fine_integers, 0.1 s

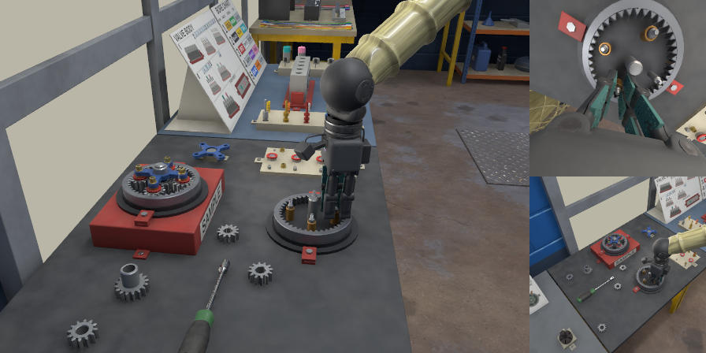R 601 -263 50, 1 0 -100, 43 -90 0, 14. Base. Camera 456 475 509, 32 -82 -47, -93 -36 0
60062,-26269,5007,-30636,-6936,-129,1449,0,0,0

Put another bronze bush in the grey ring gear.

60066,-26293,4982,-30641,-6934,-160,2221,-2,1,2
